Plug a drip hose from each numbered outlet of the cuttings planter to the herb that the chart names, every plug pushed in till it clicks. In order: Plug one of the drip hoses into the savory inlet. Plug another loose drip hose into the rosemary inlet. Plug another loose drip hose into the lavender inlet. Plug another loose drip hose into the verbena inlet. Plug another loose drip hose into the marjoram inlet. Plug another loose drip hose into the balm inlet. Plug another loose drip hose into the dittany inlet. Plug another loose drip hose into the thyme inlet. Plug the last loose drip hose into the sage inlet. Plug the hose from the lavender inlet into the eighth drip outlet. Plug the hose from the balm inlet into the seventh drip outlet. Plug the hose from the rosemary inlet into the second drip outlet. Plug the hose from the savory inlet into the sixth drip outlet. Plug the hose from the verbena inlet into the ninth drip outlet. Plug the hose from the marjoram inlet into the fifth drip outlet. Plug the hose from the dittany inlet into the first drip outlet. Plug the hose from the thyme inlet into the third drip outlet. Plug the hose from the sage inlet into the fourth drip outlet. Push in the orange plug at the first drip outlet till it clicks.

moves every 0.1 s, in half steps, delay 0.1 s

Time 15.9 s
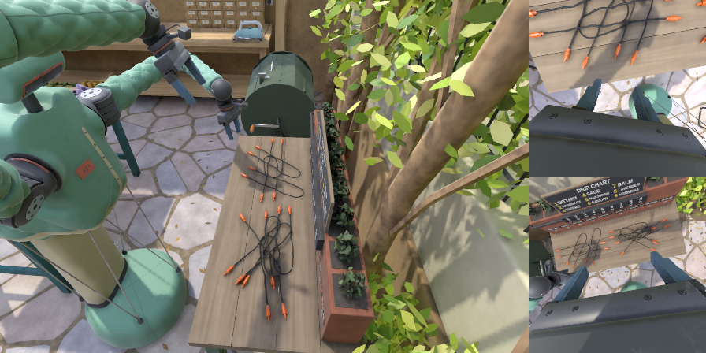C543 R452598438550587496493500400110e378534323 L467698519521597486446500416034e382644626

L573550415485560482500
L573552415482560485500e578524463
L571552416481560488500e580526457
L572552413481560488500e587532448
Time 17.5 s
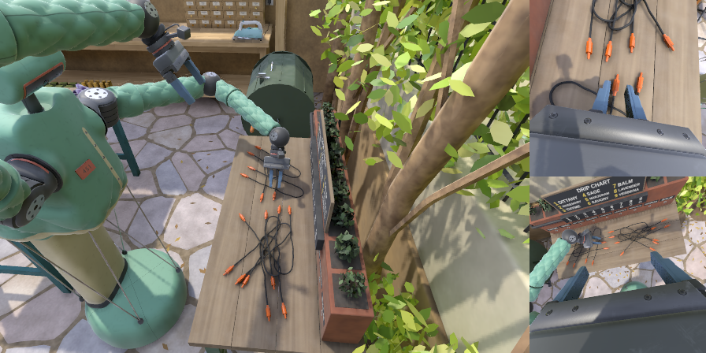C543 R451598439550586496493500400110e378534324 L509728473491579439401500515026e426666596

hold
L496510495502500499500
L497522491504500500500
L497534486504498500500e516512481
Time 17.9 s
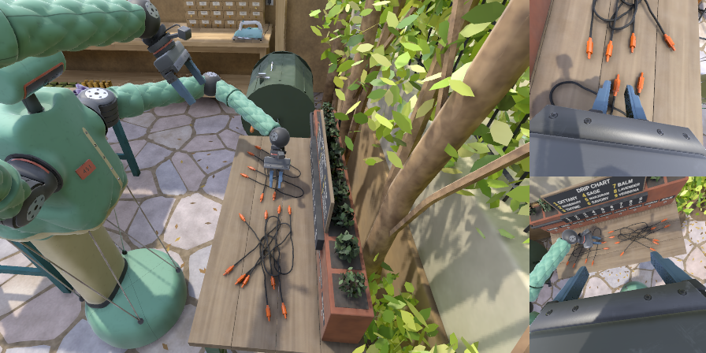C543 R452598438550587496493500400110e378534324 L509729473491579439401500515026e427666596

L497538486504498499500e516512481
L495534487
L497524491
L498510494
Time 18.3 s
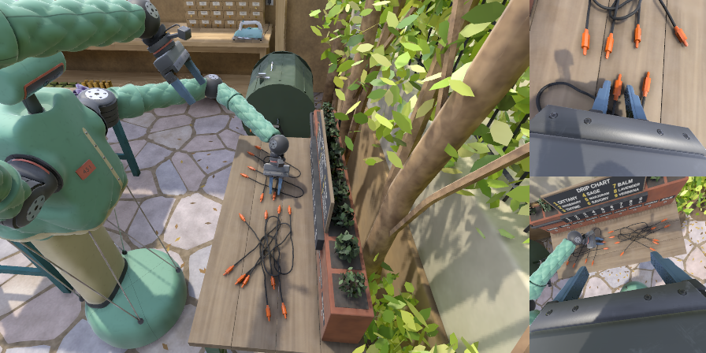C543 R452598438550587496493500400110e378534324 L508738470491580441401500514026e429668593

hold
L497496499
L497496499500500500474
hold
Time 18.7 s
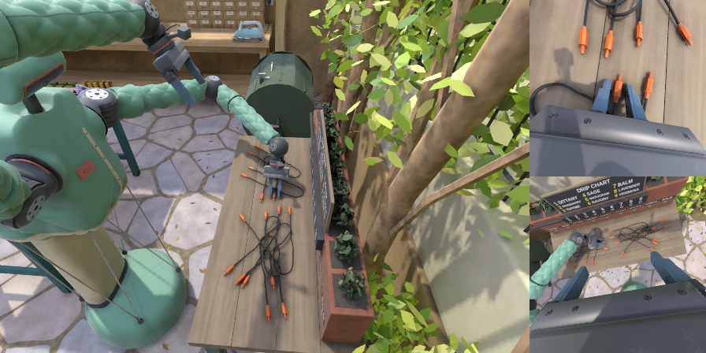C543 R451598438550586496493500400110e378534324 L508739470491580441401500514026e429669593

hold
hold
hold
hold
L500478504
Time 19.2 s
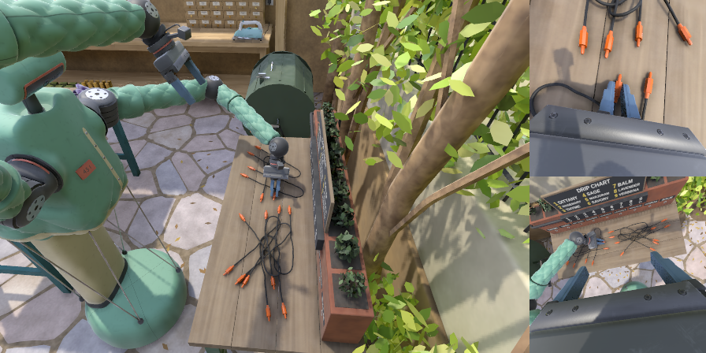C543 R452598438550587496493500400110e378534324 L508739470491580441401500514012e429669593

L502458510502498499500
L509444514500484500500
L516442515500470500500e492470514
L526460512500452500500
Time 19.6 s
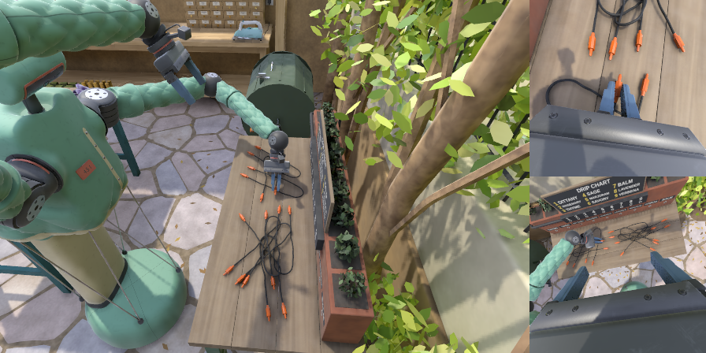C543 R451598439550587496493500400110e378534324 L510730473498580441400500503012e426664597

L535480508500438500500
L536496504497432499500
L538494505497430499500
L536496504499434498500
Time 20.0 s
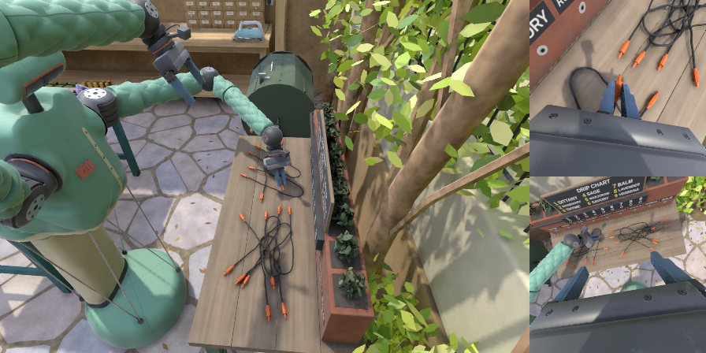C543 R452598438550587496493500400110e378534324 L519728474526580446410499456012e424660599

L534494505499434498500e512522485
L534494505499434498500e516532479
L536494504499432498500
L538492505499430498500
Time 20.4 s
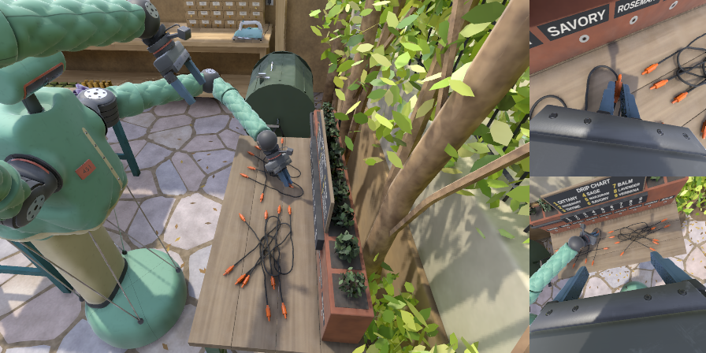C543 R451598438550587496493500400110e378534324 L527727476549579464441500419012e426663597

L537496503501430497500
L542500504502434499500
L546502502502440499500e550520439
L545512500500460500500
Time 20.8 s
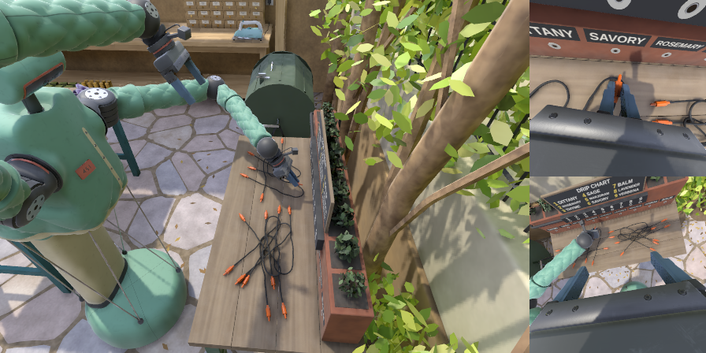C543 R452598438550587496493500400110e378534324 L536727477561579491486500401012e435668587

L540516498
L523512498502496499500
hold
hold
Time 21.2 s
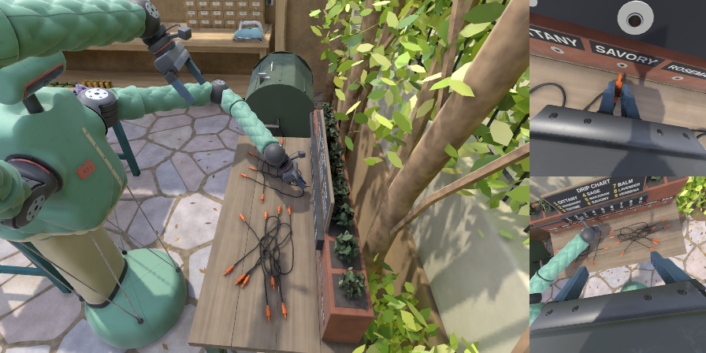C543 R452598439550587496493500400110e378533324 L542730477562579496493500400012e438670583

L497496499
hold
L506496498
L516496496
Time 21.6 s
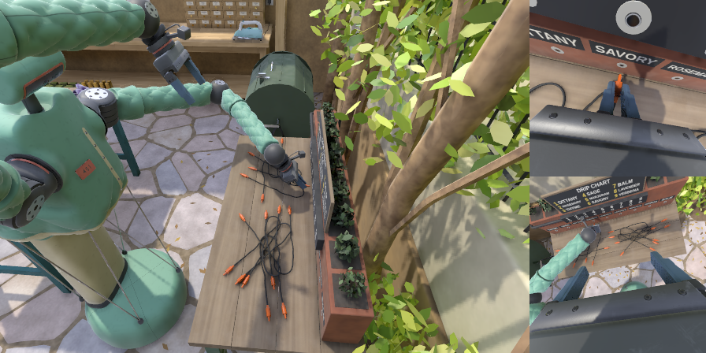C543 R451598438550586496493500400110e378533324 L542730477562579496493501400012e438670582

L522496496
L518494496
L516494496498500501500
L516494496
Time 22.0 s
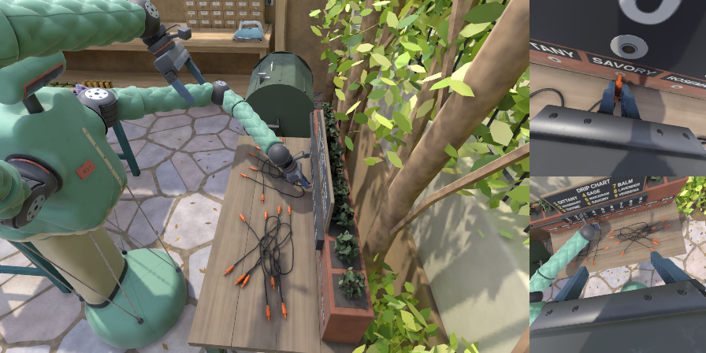C543 R452598438550587496493500400110e378533324 L547730476561579496493500400012e439670580

L516496496501500502500
L520496497
L516496496
hold
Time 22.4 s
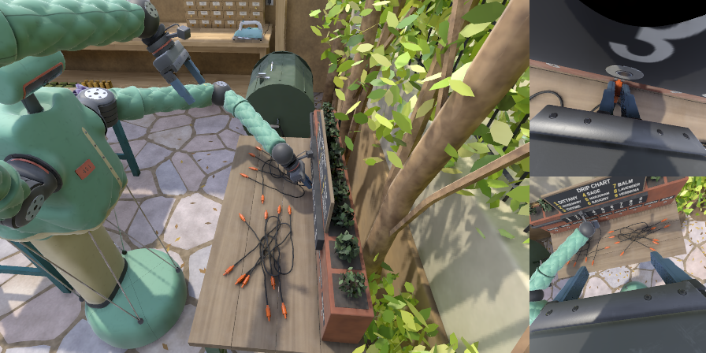C543 R451598439550586496493500400110e378534324 L549730476559581496493500400012e441670578

L512498498499500492500e504500494
L512498498497500486500e501504497
L507498497498502488500e499510498
Le502514493
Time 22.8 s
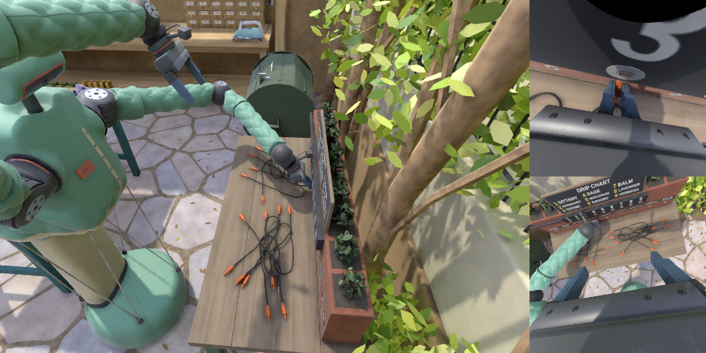C543 R452598439550587496493500400110e378534324 L550730476563577495493500400012e440670579

L505496496500500496500
hold
hold
L507498497
hold
